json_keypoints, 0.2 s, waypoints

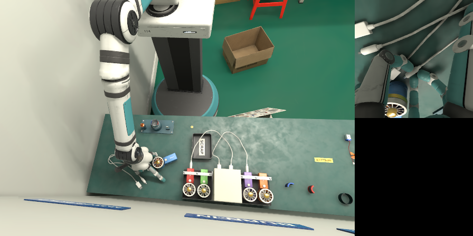R 674 -24 799, 0 0 -100, -96 28 -1, 13, tips 0 -15 133, 112 -36 130, 9 12 133, -8 12 133, -113 -37 129. Base. Camera 775 255 1681, -36 -18 -92, -16 98 -13
{"arm": {"points": [673.1, -23.5, 919.4, 689.8, -28.4, 799.5, 657.7, -19.0, 799.4], "thumb": [0.0, -15.0, 132.7], "index": [111.6, -36.3, 130.4], "middle": [9.0, 11.7, 132.6], "ring": [-8.5, 11.8, 132.6], "little": [-112.8, -36.5, 129.1]}, "base": [0.0, 0.0, 0.000]}

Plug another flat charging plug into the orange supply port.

{"arm": {"points": [672.8, -23.5, 917.6, 685.0, -27.1, 797.6, 661.5, -20.2, 797.5], "thumb": [0.0, -10.0, 132.7], "index": [113.6, -37.4, 128.5], "middle": [6.0, 7.7, 132.6], "ring": [-5.5, 7.8, 132.6], "little": [-113.3, -36.6, 129.5]}, "base": [-0.1, -0.1, 0.000]}
